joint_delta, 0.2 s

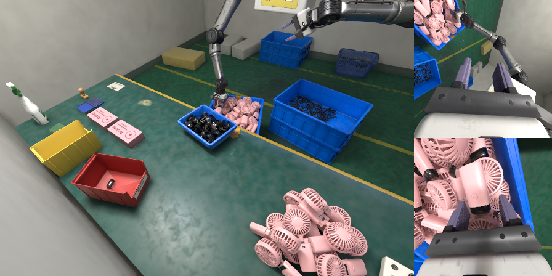R joints 23 29 -89 58 15 -29 68, 348 -246 488, 28 4 -96, 13 -99 0, 60. L joints 61 69 -63 127 122 -55 38, 383 185 1101, -7 -82 -57, -5 -57 82, 46. Torso joints 383. Base. Camera 1329 505 1437, -50 -47 -73, -62 78 -8

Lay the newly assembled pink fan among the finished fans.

R500501500502499499501500 B500500500
